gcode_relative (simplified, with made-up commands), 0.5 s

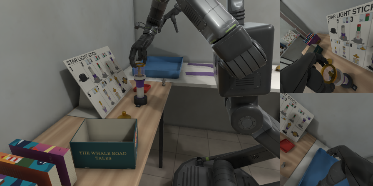R 375 -403 334, 0 0 -100, 100 0 0, 96, tips 15 -12 123, 21 106 124, 4 106 125, -13 107 122, -28 104 102. L 450 10 213, 0 0 -100, -42 -91 0, 58, tips 15 -10 124, 24 -83 125, 6 -84 125, -10 -40 66, -21 -39 59. Base. Camera 198 812 415, 28 -88 -39, -96 -29 -3

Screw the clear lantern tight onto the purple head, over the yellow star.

T1 G91 G1 X-0.3 Y0.0 Z0.1
T2 G91 G1 X0.5 Y0.8 Z0.0 A0.3 B-0.2 C-6.6 S40.3
T2 M100 (thumb) 0.7 -13.4 -0.3
T2 M100 (index) -0.8 6.1 0.0
T2 M100 (middle) -0.1 5.6 0.2
T2 M100 (ring) 0.0 0.0 -2.1
T2 M100 (little) 0.5 0.1 -2.5
